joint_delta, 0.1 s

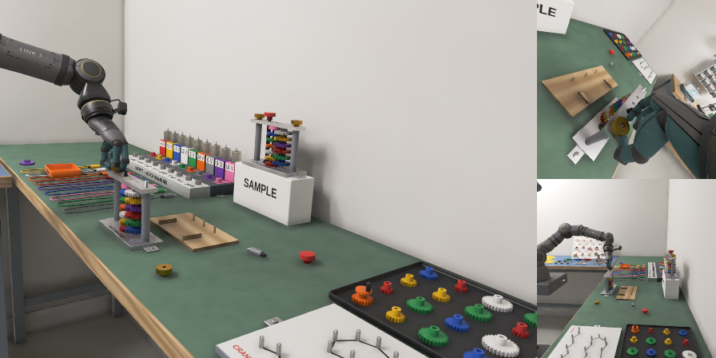R joints -42 47 -52 75 -2 70 88, 557 -15 117, 1 0 -100, 9 -100 0, 14, tips 9 21 90, 14 58 91, 5 37 60. Torso joints 522. Base. Camera 218 -946 333, 61 76 -22, 79 -61 7

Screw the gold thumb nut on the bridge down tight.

R505505502491502505499511t507491500i499506500m500500501 B500500500
